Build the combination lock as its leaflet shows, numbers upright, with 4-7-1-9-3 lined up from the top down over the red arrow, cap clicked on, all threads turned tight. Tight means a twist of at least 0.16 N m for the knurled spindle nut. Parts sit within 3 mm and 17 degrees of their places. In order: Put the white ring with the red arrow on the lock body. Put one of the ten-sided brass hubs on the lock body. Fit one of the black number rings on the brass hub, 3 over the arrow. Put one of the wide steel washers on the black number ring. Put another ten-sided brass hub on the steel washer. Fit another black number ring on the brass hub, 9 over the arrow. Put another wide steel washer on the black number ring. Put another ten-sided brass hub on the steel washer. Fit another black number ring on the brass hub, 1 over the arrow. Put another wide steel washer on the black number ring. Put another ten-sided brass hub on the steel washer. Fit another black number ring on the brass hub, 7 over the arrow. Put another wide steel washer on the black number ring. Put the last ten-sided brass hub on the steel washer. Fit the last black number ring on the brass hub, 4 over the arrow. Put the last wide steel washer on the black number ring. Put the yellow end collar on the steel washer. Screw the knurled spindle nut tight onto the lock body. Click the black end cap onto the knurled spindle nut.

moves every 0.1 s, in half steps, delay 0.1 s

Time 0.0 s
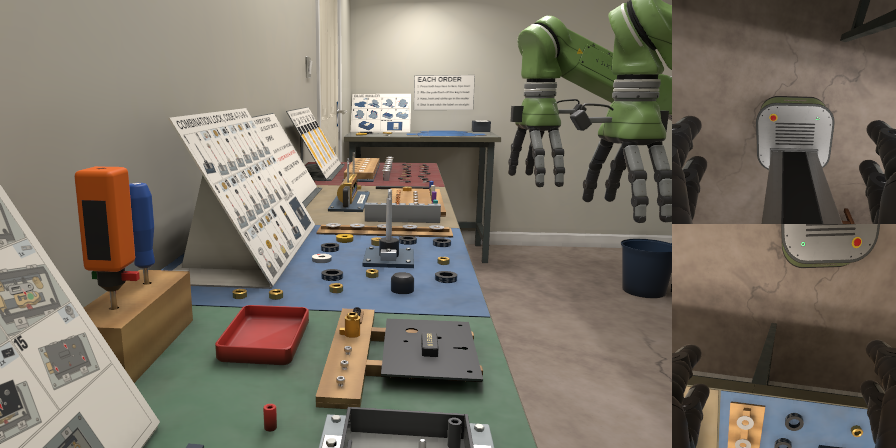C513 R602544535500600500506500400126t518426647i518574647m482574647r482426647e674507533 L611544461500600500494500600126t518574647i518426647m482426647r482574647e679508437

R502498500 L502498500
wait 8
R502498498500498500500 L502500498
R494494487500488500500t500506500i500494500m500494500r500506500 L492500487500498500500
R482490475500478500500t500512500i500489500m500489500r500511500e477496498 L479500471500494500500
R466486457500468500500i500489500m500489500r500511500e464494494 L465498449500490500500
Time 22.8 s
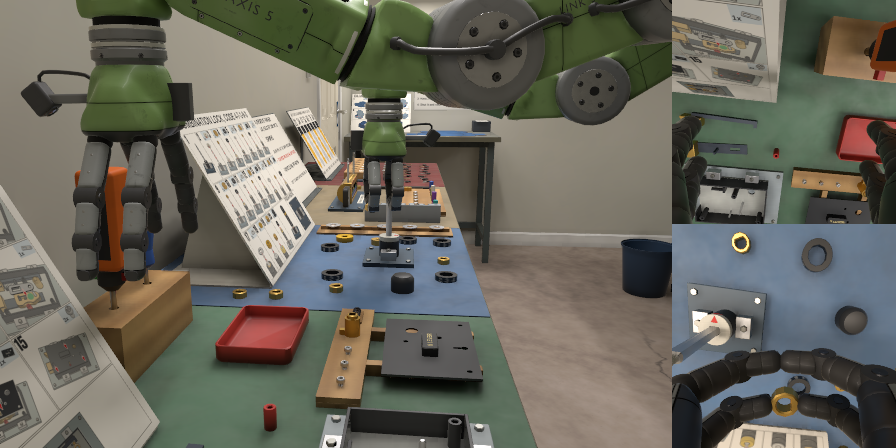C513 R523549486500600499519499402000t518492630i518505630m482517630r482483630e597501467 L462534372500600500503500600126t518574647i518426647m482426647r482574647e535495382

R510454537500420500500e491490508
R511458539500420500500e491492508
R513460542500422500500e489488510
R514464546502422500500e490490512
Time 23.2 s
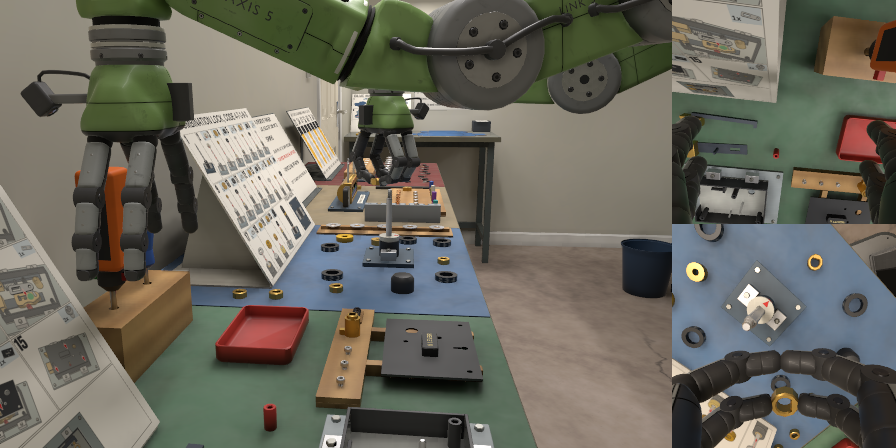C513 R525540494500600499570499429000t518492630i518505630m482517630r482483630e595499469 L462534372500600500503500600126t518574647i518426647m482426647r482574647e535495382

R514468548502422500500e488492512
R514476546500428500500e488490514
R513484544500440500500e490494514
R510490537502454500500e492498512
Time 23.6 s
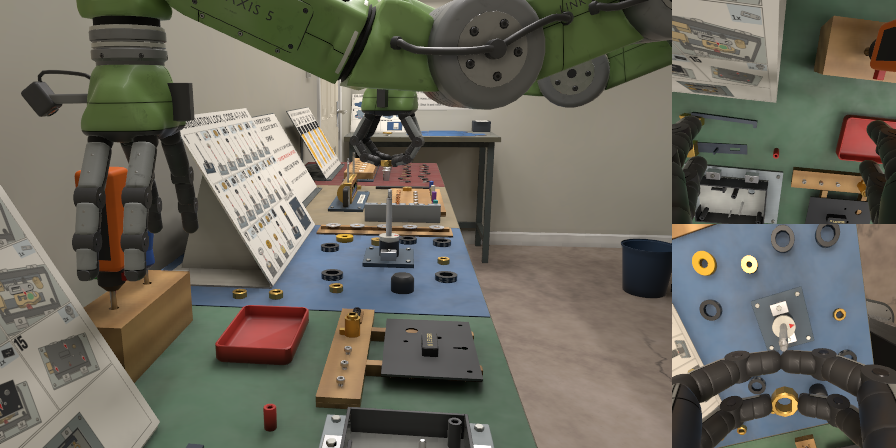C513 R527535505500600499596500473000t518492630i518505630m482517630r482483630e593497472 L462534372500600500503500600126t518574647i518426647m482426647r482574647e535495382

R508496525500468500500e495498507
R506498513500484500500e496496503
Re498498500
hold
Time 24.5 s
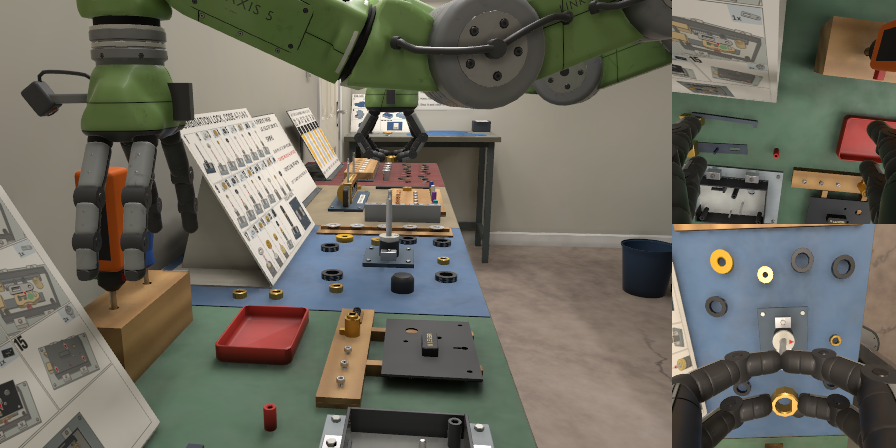C513 R528535508500600500599500488000t518492630i518505630m482517630r482483630e592498473 L462534372500600500503500600126t518574647i518426647m482426647r482574647e535495382

R500542500
R502546500
R504540499
R504532499
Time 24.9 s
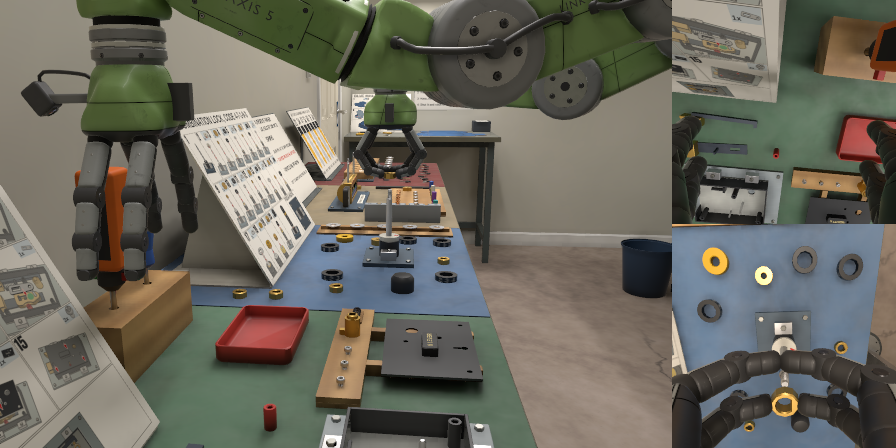C513 R528544508501600501599499488000t518492630i518505630m482517630r482483630e593504472 L462534372500600500503500600126t518574647i518426647m482426647r482574647e535495382

R502528500
R502528500
R502526500
R502524500
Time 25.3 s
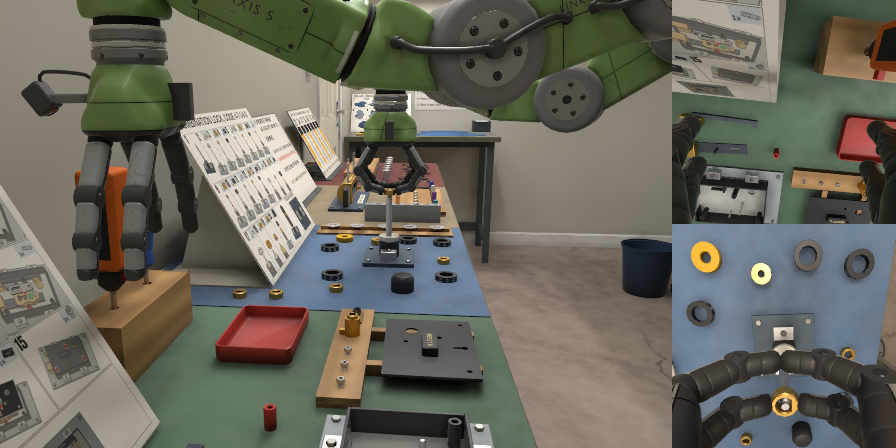C513 R528551508501600501599499488000t518492630i518505630m482517630r482483630e593508472 L462534372500600500503500600126t518574647i518426647m482426647r482574647e535495382

R502532500
R502542502
R504550501
R502552502502500502500
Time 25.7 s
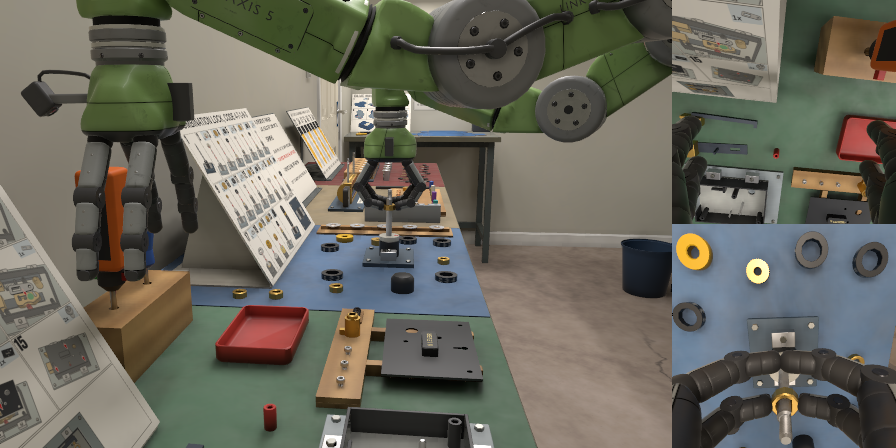C513 R528559508501600501599499488000t518492630i518505630m482517630r482484630e594512472 L462534372500600500503500600126t518574647i518426647m482426647r482574647e535495382

R502544500
R504532499
R502516500t500498500i500502500m500499500r500501500
R502506502t500492501i500510501m500502500r500498500
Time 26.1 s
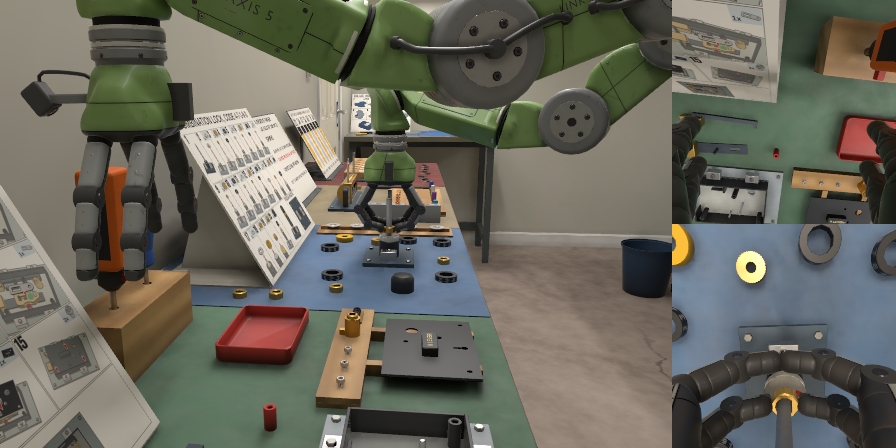C513 R528567508501600502599500488000t518492630i518505630m482517630r482483630e595515471 L462534372500600500503500600126t518574647i518426647m482426647r482574647e535495382

Rt500488502i500515501m500503500r500496500
Rt500490500m500503500r500496500
Ri500509500
Rt500498499
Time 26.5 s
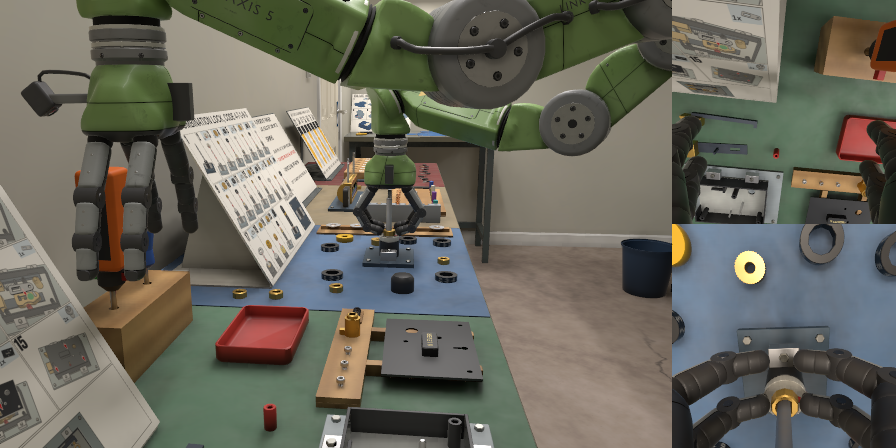C513 R528568509500600502599500488022t518480631i518518631m482520630r482480630e595515471 L462534372500600500503500600126t518574647i518426647m482426647r482574647e535495382

R502496498
R502482498t500498501i500503500m500503501r500497501
R502466500t500498500m500503500
R502442502r500498500
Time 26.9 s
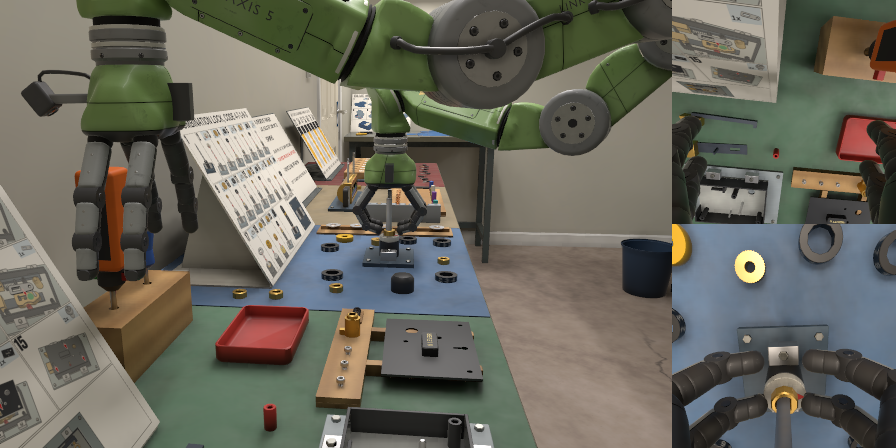C513 R528565508500600502599500488027t518478631i518522631m482521631r482478631e595514471 L462534372500600500503500600126t518574647i518426647m482426647r482574647e535495382

R502424500m500501500
R498414500
R491418506
R466460516498500498500
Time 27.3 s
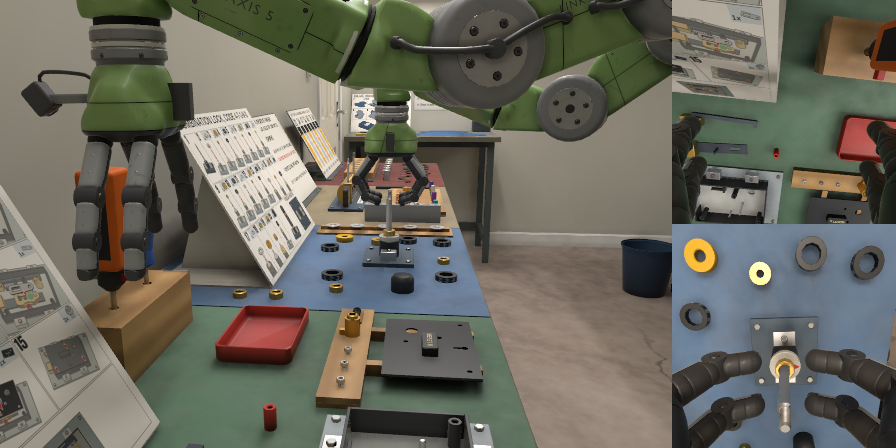C513 R528549509500600502599501488030t518477630i518523631m482523631r482477630e592506472 L462534372500600500503500600126t518574647i518426647m482426647r482574647e535495382

R444510528
R436544531
R440560528
R443568526498498502500
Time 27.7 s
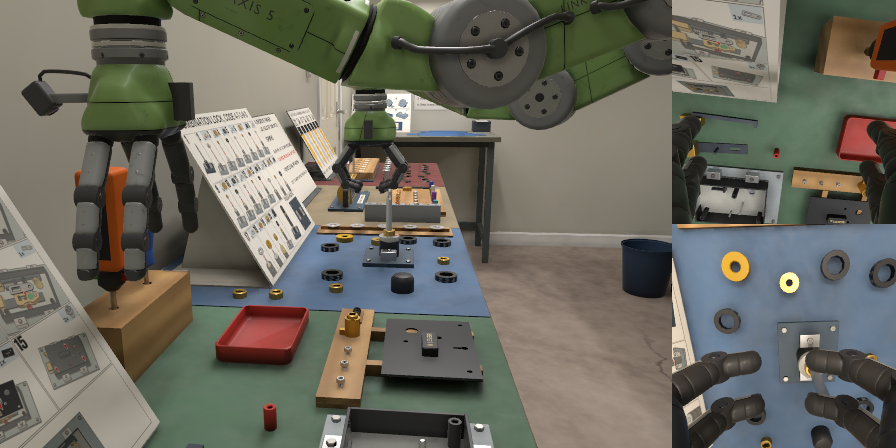C513 R516552514501600501599499488030t518477630i518523631m482523631r482477630e580507479 L462534373500600500503500600126t518574647i518426647m482426647r482574647e535495382

R447568523
R453564522
R459556519
R470542515
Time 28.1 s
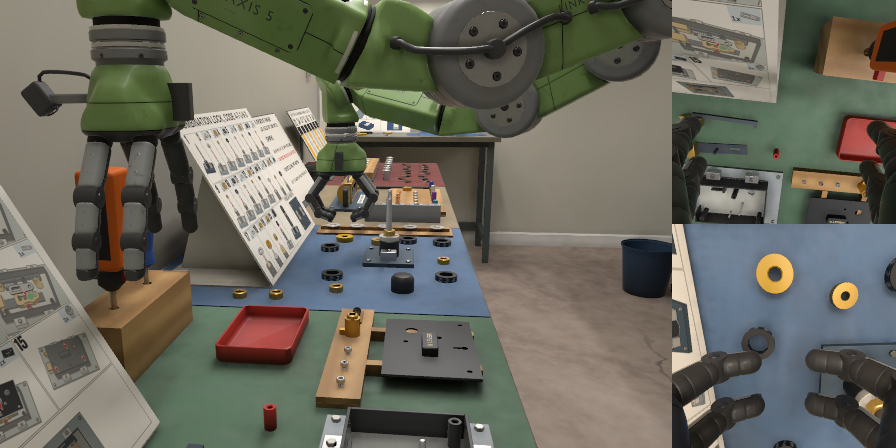C513 R504566519502600500599498489030t518477630i518523631m482523631r482477630e571509484 L462534372500600500503500600126t518574647i518426647m482426647r482574647e535495382

R481526509501500504500
R492512503
R498502500
hold
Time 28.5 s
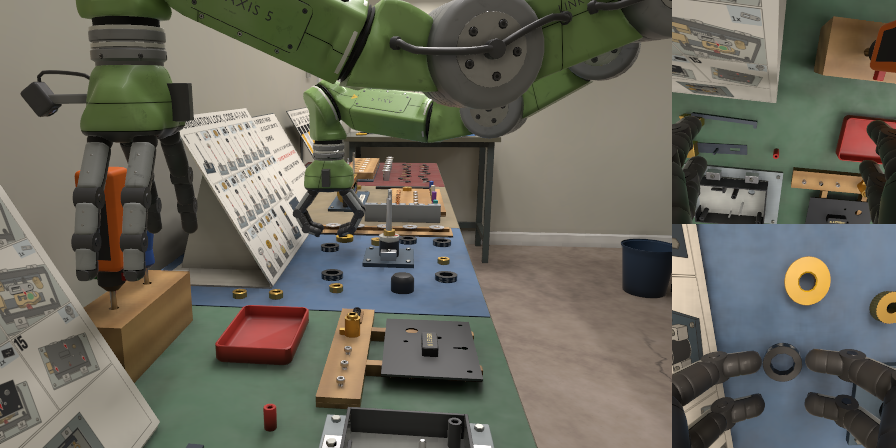C513 R500571521501600500599499488030t518477630i518523631m482523631r482477630e569510485 L462534372500600500503500600126t518574647i518426647m482426647r482574647e535495382

hold
R504512501
R504526501
R502532502
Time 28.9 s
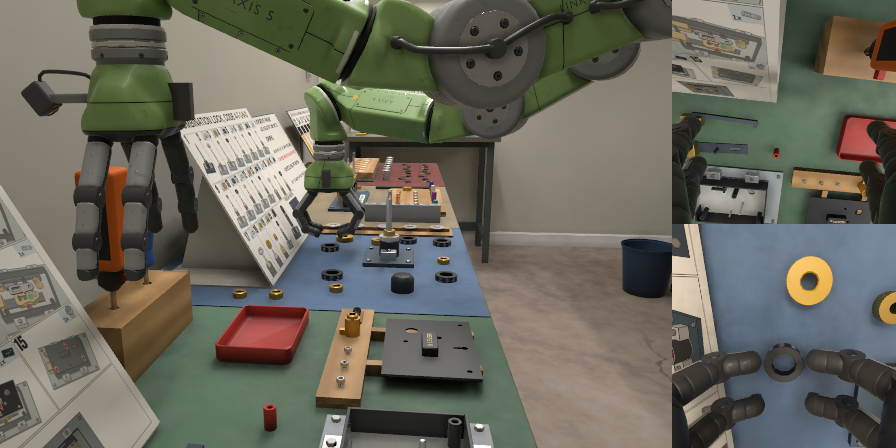C513 R501573521500600500599500489030t518477630i518523631m482523631r482477630e569510485 L462534372500600500503500600126t518574647i518426647m482426647r482574647e535495382

R502526500
R502518500
R502512500
hold
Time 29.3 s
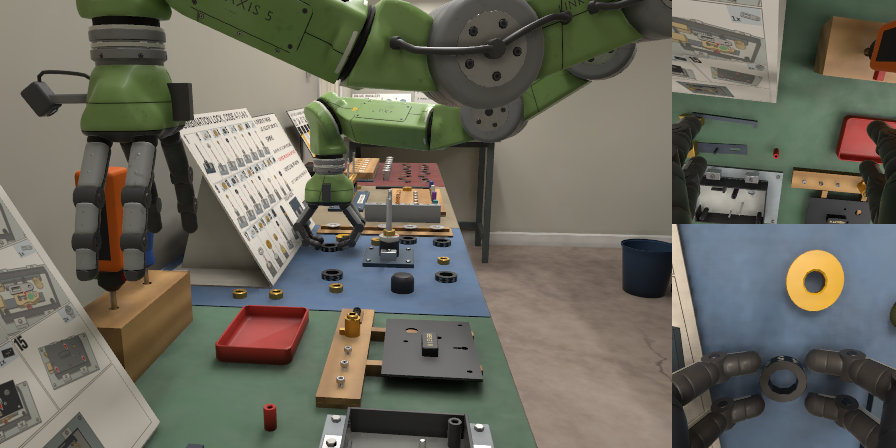C513 R500579521500600500599500489030t518477630i518523631m482523631r482477630e569511485 L462534372500600500503500600126t518574647i518426647m482426647r482574647e535495382

hold
Rt500503500i500497500m500497500r500503500
Rt500505500i500495500m500495500r500505500
Rt500505500m500495500
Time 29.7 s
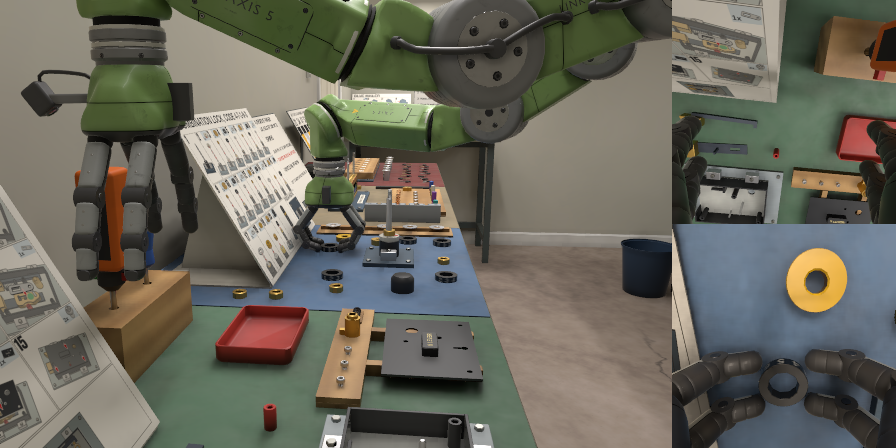C513 R500579521500600500599500488025t518479630i518521631m482521631r482479630e569511485 L462534372500600500503500600126t518574647i518426647m482426647r482574647e535495382

Ri500495500m500495500r500505500
Rt500502500i500495500m500495500r500505500
Rt500502500i500495500m500495500r500505500
Rt500503500i500499500m500499500r500499500
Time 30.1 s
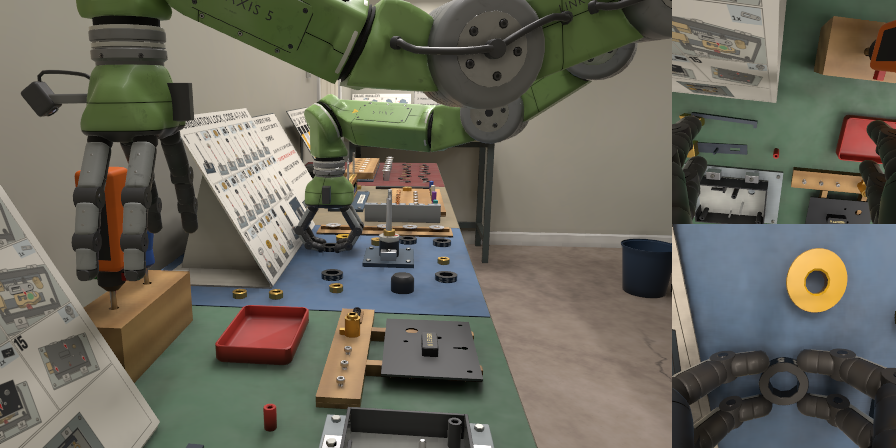C513 R500579521500600500599500489018t518483631i518516631m482516631r482483631e569511485 L462534372500600500503500600126t518574647i518426647m482426647r482574647e535495382

Rt500500499i500498499m500498499r500502499
Rt500501498i500495497m500496497r500505497
R504490499t500500499i500496498m500496498r500505498
R504474499i500497498m500497498r500504498
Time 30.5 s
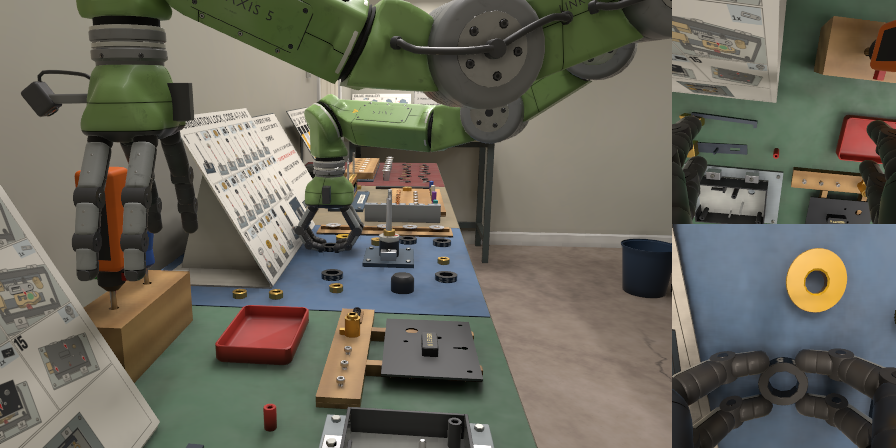C513 R501578521500600500599500489017t518482630i518516631m482516630r482483631e569511485 L462534372500600500503500600126t518574647i518426647m482426647r482574647e535495382

R506452497500506500500m500498499
R509432494500512500500
R520418488500516500500i500497499
R530410483500516500500m500497499
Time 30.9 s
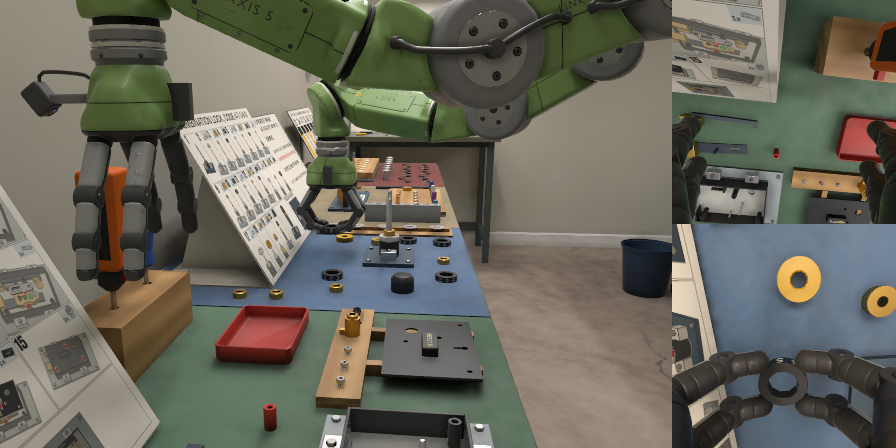C513 R503565520499600500598501481017t518482630i518516630m482516630r482483631e571510483 L462534372500600500503500600126t518574647i518426647m482426647r482574647e535495382

R540412475500516500500r500505498
R549420467500518498500t500501499i500496498
R562434459497518496500
R570448456498516498500
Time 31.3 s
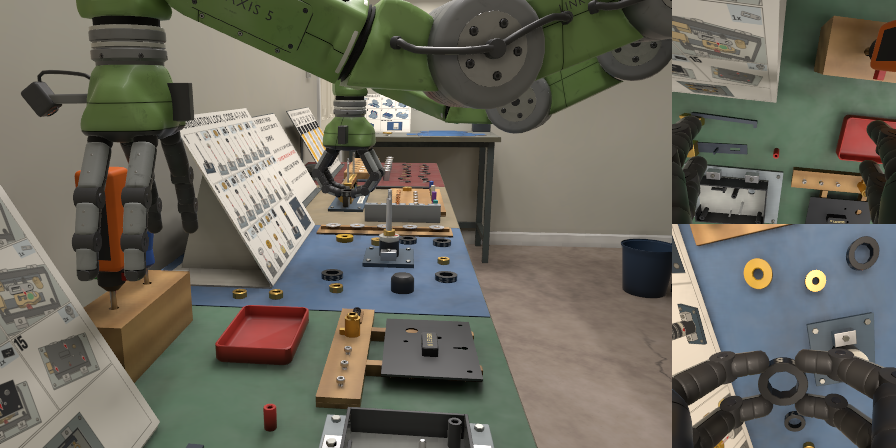C513 R513548513499600501595501469017t518482630i518516630m482516630r482483631e580507479 L462534372500600500503500600126t518574647i518426647m482426647r482574647e535495382

R570464456498516498500
R564478459497518496500
R550490469499516496500
R533498480500514498500
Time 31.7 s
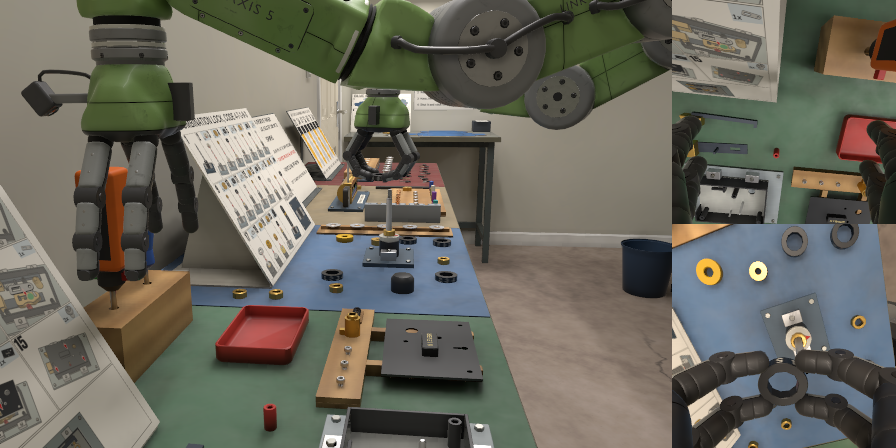C513 R526542505499600501591502458017t518482630i518516630m482516630r482483631e592506472 L462534372500600500503500600126t518574647i518426647m482426647r482574647e535495382

R517502491
Re508468497
R502498500498500498500
hold
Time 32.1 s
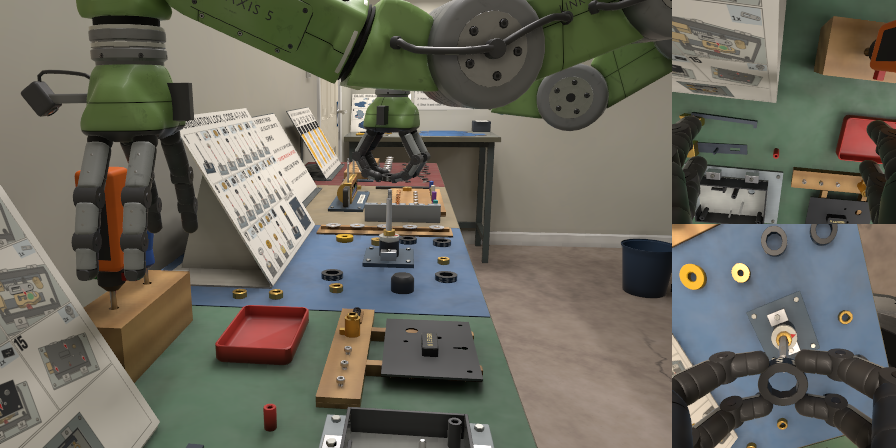C513 R528543504499600500589501455017t518482630i518516630m482516630r482483631e593506471 L462534373500600500503500600126t518574647i518426647m482426647r482574647e535495382

Rt500501500
hold
hold
R502510500500504500500
R502524500500508500500
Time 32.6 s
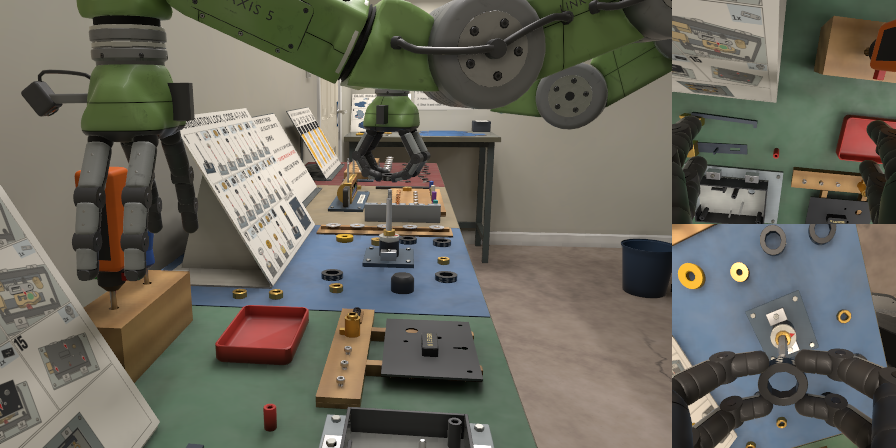C513 R528543504500600500589500454017t518482630i518516630m482516630r482483631e593506471 L462534372500600500503500600126t518574647i518426647m482426647r482574647e535495382

R502542500e508520497
R502558500
R504566499
R502560500
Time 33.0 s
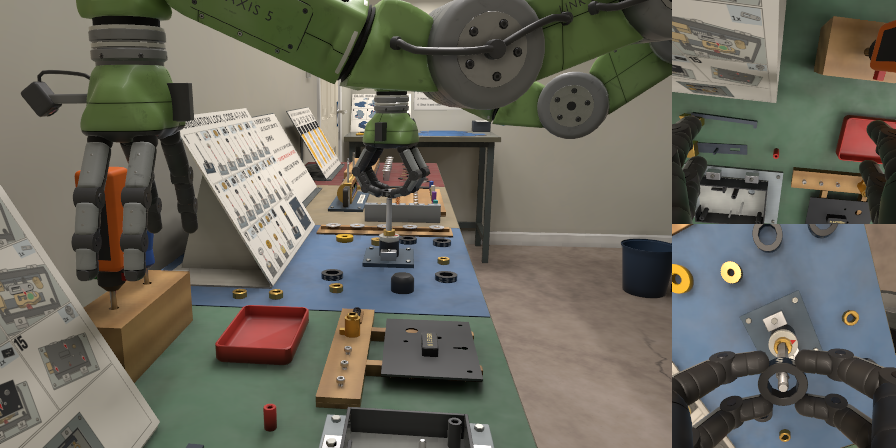C513 R528553504500600499587500451017t518482630i518516630m482516630r482483631e595512471 L462534372500600500503500600126t518574647i518426647m482426647r482574647e535495382

R502552500
R502540500
R502528500
R502520500
